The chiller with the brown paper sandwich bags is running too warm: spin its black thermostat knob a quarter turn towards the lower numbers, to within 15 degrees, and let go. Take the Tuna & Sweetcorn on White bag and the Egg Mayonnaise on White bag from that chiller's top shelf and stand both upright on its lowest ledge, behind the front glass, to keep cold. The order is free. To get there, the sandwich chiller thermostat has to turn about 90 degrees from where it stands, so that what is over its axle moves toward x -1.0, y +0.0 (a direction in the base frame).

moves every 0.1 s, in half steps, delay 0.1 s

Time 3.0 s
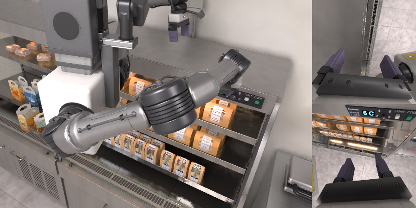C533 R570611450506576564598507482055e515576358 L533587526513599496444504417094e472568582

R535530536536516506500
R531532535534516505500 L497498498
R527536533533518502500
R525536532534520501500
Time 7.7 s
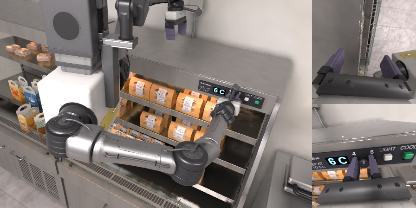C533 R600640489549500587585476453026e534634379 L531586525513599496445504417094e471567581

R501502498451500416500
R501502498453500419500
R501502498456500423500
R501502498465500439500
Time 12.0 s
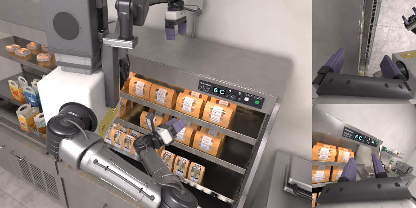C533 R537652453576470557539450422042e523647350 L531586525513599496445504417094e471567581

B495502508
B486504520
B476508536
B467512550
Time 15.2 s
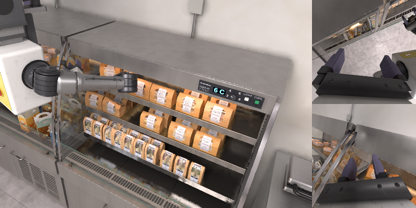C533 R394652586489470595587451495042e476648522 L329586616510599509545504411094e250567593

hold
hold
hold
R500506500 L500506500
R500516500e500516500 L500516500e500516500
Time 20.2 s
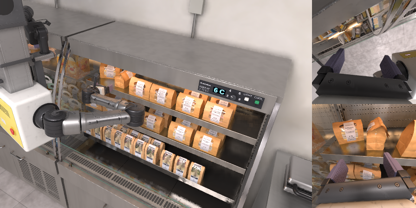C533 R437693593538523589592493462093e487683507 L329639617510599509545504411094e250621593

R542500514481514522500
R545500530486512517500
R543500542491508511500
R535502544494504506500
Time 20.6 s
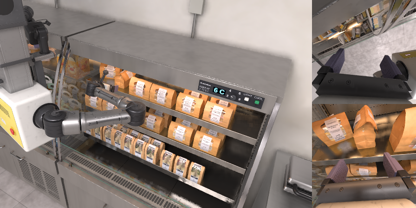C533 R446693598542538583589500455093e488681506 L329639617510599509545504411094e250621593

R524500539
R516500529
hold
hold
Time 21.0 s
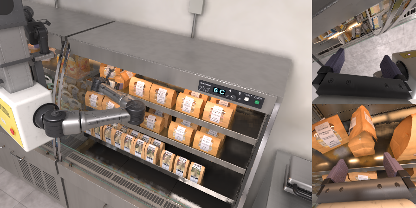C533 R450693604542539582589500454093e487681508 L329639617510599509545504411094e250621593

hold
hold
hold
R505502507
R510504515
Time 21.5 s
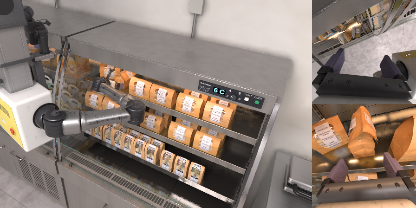C533 R450694604542539582589500454093e487681508 L329639617510599509545504411094e250621593

R518508526
R522510535
R523510540
R522506542
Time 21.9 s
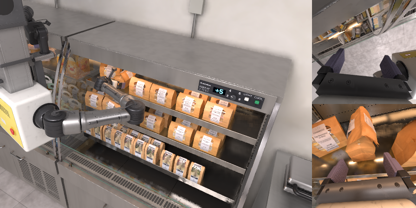C533 R454695610542539582589500454093e486682510 L329639617510599509545504411094e250621593

R522504542
R523504540
R521504537
R518504533e493490517
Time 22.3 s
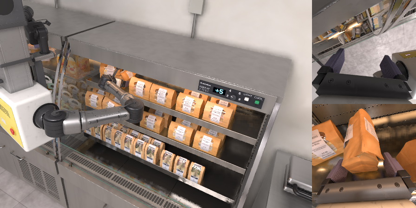C533 R458696619542539582589500454093e484682514 L329639617510599509545504411094e250621593

R513502526e494492515 Le500500500
R509500517
hold
R501504503
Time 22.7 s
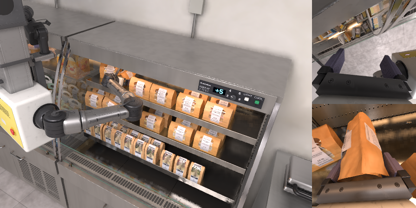C533 R461696624542539582589500454093e483681516 L329639617510599509545504411094e250621593

hold
R500498500500502500475
hold
R500500500500500500500
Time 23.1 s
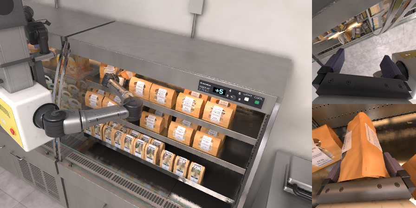C533 R461697624543539582589500454093e483681516 L329639617510599509545504411094e250621593

hold
hold
hold
R501500498500500500497
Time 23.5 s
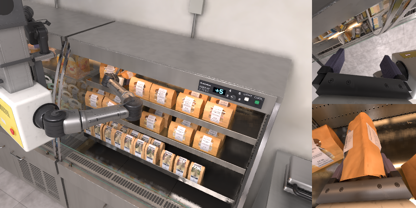C533 R461697624542539582589500454069e483681516 L329639617510599509545504411094e250621593

hold
hold
hold
hold
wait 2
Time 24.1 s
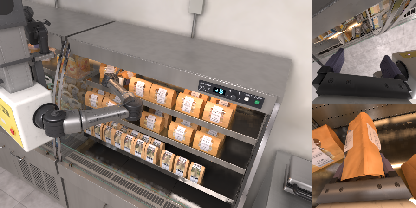C533 R461697624542539582589500454068e483681516 L329639617510599509545504411094e250621593

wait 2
R501496498504500497500
R501488498506500497500
R496480491513500493500
R490474481517500491500
R478476461517500491500
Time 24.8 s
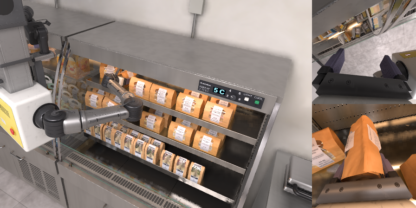C533 R460694622543532584589500454068e484682514 L329639617510599509545504411094e250621593

R470480442513500493500
R464488430506496497500
R460494423503490499500
R464498425503482499500
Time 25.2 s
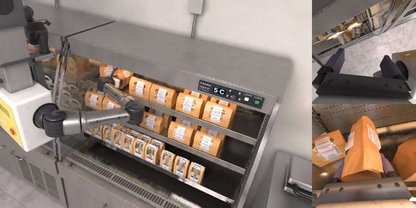C533 R454691610543525587590500456068e487683507 L329639617510599509545504411094e250621593

R470500431501474498500
R477500439500468500500
R479500443500464500500
R481500444500460500500
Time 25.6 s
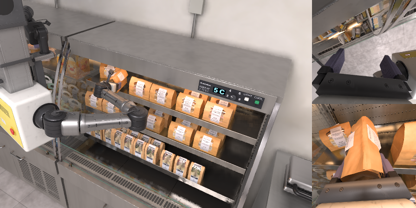C533 R447691595522524594597500477068e492683491 L329639617510599509545504411094e250621593

R479502443500460500500
R479500443500460500500
R479500443500460500500
R479502443500460500500
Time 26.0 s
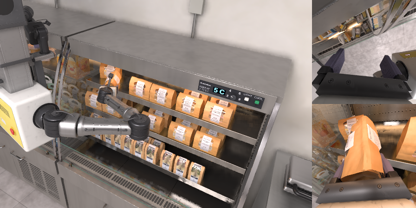C533 R444691584498525597600500502068e494680473 L329639617510599509545504411094e250621593

R478506444500462500500
R476520452500462500500
R474538465500464500500
R469564481498466499500
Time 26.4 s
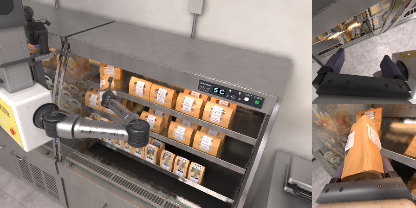C533 R439694573472525593596500528068e493677460 L329639616510599509545504411094e250621593

R464584494497468498500
R462600502497468498500
R462606506497470498500
R462608506496470495500
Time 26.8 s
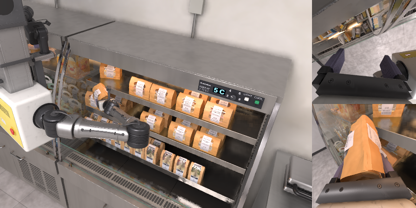C533 R432712572452528583587500550068e494682466 L329639617510599509545504411094e250621593

R461606508496472495500
R461606508495476497500
R458606509495480497500
R458606509495484497500
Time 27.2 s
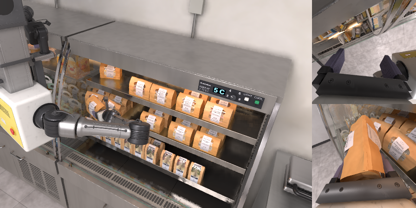C533 R424734574438532572576500565068e493690479 L329639617510599509545504411094e250621593

R459604512497486496500
R459604512497488496500
R459602512497488496500
R459602512495488497500
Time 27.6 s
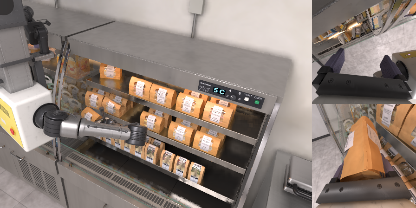C533 R414759576432535564568499573068e488704489 L329639617510599509545504411094e250621593

R462604511495488497500e468558553
R470604513498490499500e465560547
R480602512500490500500
R490594510502492501500
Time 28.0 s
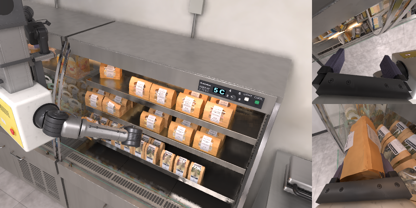C533 R408778579428537558563500578068e481717499 L329639617510599509545504411094e250621593

R498580508502494501500
R502556505501496503500
R503534504501496503500
R503516504
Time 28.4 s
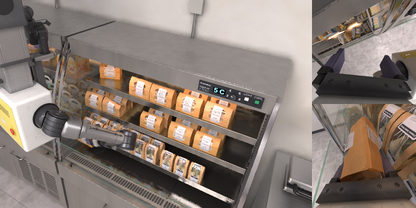C533 R407793580425536555559500581068e476725502 L329639616510599509545504411094e250621593

R502504501
hold
hold
hold
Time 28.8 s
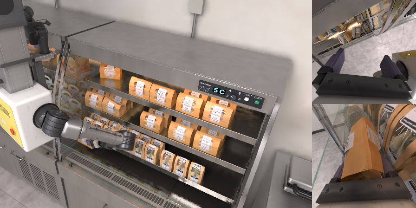C533 R407794580424536555559500581068e475725502 L329639617510599509545504411094e250621593

hold
hold
R502512501
R503528504502500501500
R502554505
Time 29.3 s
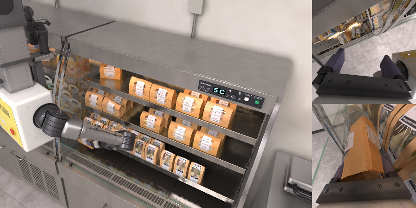C533 R408797581424536555559500581068e474727503 L329639617510599509545504411094e250621593

R502574508e461544517
R503588511e448550524
R505592512e440554526
R504586509
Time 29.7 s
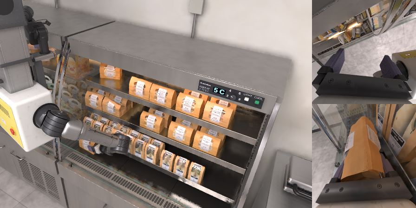C533 R408814583424535555558500581068e464737507 L329639617510599509545504411094e250621593

R505574507
R505554507
R503538506
R503522504
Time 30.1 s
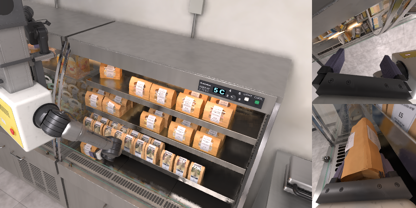C533 R409827584424535555558500581068e453745511 L329639617510599509545504411094e250621593

R501512503
hold
hold
R500500500
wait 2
R500500500500500500524
hold
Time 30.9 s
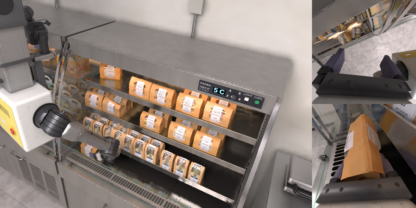C533 R409828584424535555559500581068e452746511 L329639617510599509545504411094e250621593

hold
hold
hold
hold
hold
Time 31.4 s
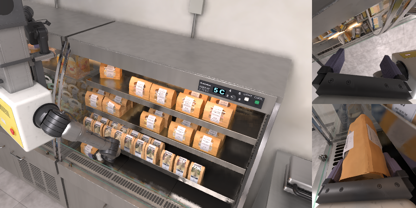C533 R409828584424535555559500581092e452746511 L329639617510599509545504411094e250621593

hold
hold
R506498497
R512494491
R523486483
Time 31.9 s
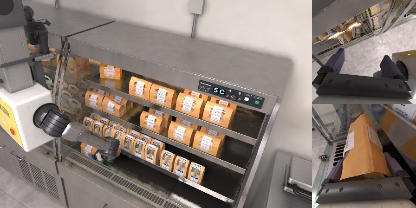C533 R410827584424535555559500581092e453745510 L329639617510599509545504411094e250621593

R532478475
R539464467
R539450462e566454459
R533432461e573442456
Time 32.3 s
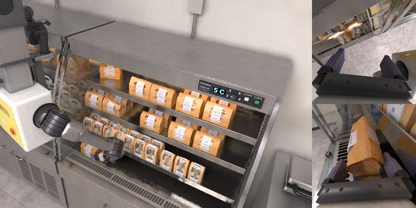C533 R416822578424535555559500581092e464739503 L329639617510599509545504411094e250621593

R521418462500500500500e573436451
R510406465e569432449
R503398470500502500489e561430452
R501394482500504500500e553430458
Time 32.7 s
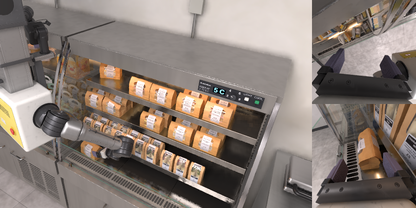C533 R421804571425536555559500581092e478725493 L329639616510599509545504411094e250621593

R497392494498508499471e543434467
R494392510498512499500e534440475
R493392526498516499460
R491394534497518498500
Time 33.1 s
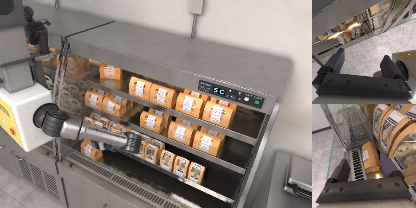C533 R420779571431538561566500575066e486713488 L329639617510599509545504411094e250621593

R491394536497520498460
R491392536497520498467
R493392537498520499462
R492392539498520499500
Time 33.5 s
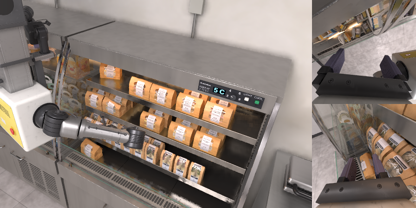C533 R418760578439540568575501566034e489703488 L329639616510599509545504411094e250621593

R494394540497522498477e508464514
R493394542498524499500e504474518
R495396543498528499500
R495394545501530498500
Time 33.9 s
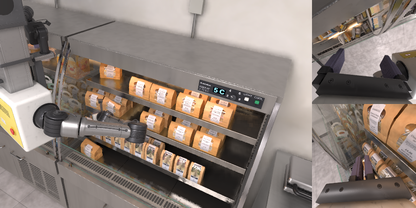C533 R417735587454542578586501550004e490696492 L329639616510599509545504411094e250621593

R498396549500530500500
R498396549500532500500
R499396547500532500500
R500400550500532500500
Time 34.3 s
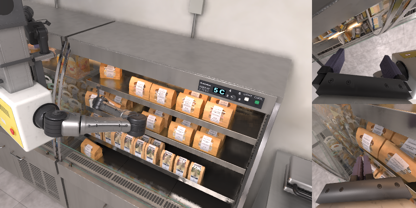C533 R416716596470543585595501533004e488689502 L329639617510599509545504411094e250621593

R504406555498530499500
R511422563498524499500
R518440571501518498500
R527466584501510498500
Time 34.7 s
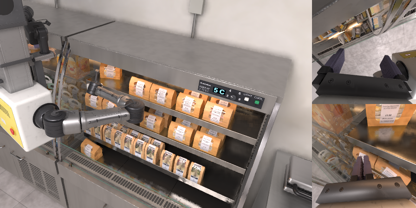C533 R417698608487544589599501514004e484678515 L329639617510599509545504411094e250621593

R534482592500506500500
R535494586
R530498574e484504530
R521500553e487506523
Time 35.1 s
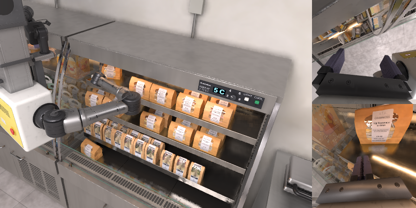C533 R423695626491544589599501510004e480675523 L329639617510599509545504411094e250620593

R514502533e490500515
R507502513
hold
R500498500
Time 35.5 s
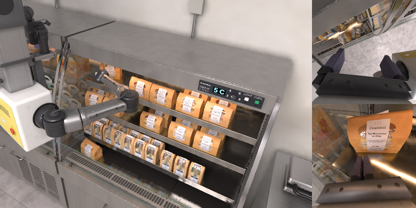C533 R426695632491544589599501510004e478675525 L329639616510599509545504411094e250621593

hold
hold
hold
R499502506
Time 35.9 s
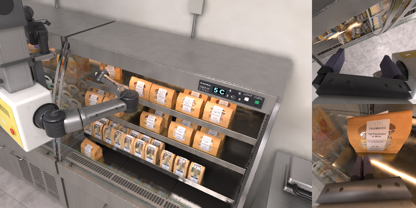C533 R426695632491544589599500510004e478675525 L329639617510599509545504411094e250621593

R497506517500502500500
R496510532500506500500
R495512543498508499500
R496512548498510499500
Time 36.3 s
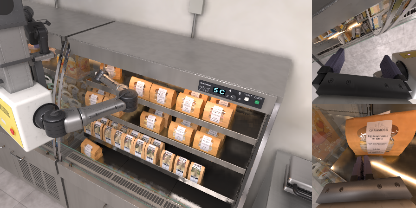C533 R425697638494544590600500507004e475676530 L329639617510599509545504411094e250621593

R497512546500512500500
R497510542500514500500
R499504538500516500500
R500500537500516500500
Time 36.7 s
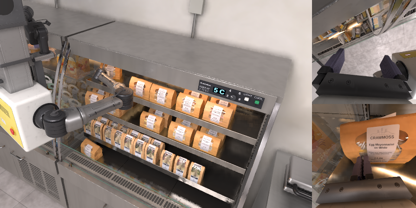C533 R425698647502544590600500498004e468678537 L329639617510599509545504411094e250621593

R501500535500516500500
R501500535500516500500
R501500535500518500500
R501500535500518500500
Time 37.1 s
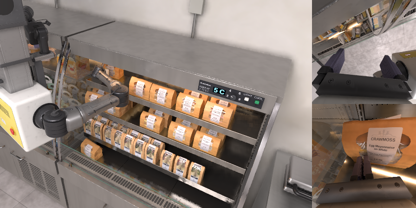C533 R425698654513545589599500486004e462678544 L329639617510599509545504411094e250621593

R504500534500516500500
R509500533500516500500
R514498533500516500500
R518500530500516500500
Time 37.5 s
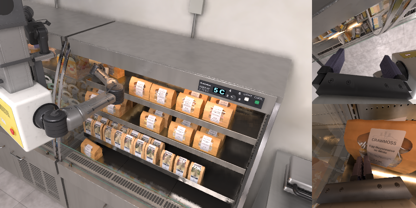C533 R426698661523545587597500474004e455678549 L329639617510599509545504411094e250621593

R520500530500518500500
R520500530500518500500
R518500529500516500500
R518500529500516500500
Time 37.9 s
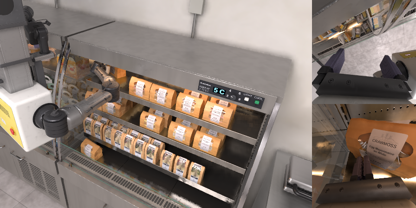C533 R430698667533545583593501463004e448678554 L329639617510599509545504411094e250621593

R518500526500516500500
R513500521500512500500
R509500512500508500500
R506500506
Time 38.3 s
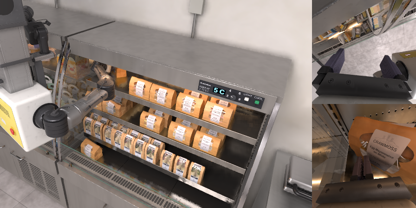C533 R433698671540545580589501455004e441678557 L329639617510599509545504411094e250621593

hold
hold
hold
R494496490
R489492475500500500505
